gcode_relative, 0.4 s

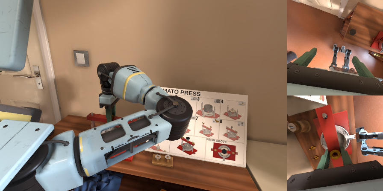R 446 -291 147, 0 1 -100, -100 7 0, 32. L 388 191 350, 0 0 -100, 0 -100 0, 110. Base. Camera -105 -489 484, 93 10 -36, 12 -99 4

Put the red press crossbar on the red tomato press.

T1 G91 G1 X0.1 Y-0.6 Z-8.5 A0.0 B0.0 C0.0 S0.0
